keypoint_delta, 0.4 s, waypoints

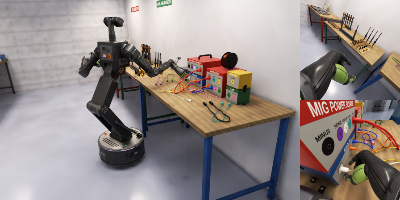R 358 582 2266, 59 78 21, 33 1 -94, 19, tips 15 24 124, 15 71 125, 6 43 74, -10 41 63, -21 39 58. L -580 488 2574, 81 58 -4, -5 0 -100, 19, tips 14 -23 124, 15 -71 125, 6 -43 74, -10 -40 66, -21 -39 59. Base. Camera 1457, -2 34 94, 100 5 0

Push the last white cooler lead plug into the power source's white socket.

R445448435482497527499497524t500500500i500500500m500500500r500499502l500500502 L499500500501500504500500495t500500500i500500500m500500500l500500500 B500500500
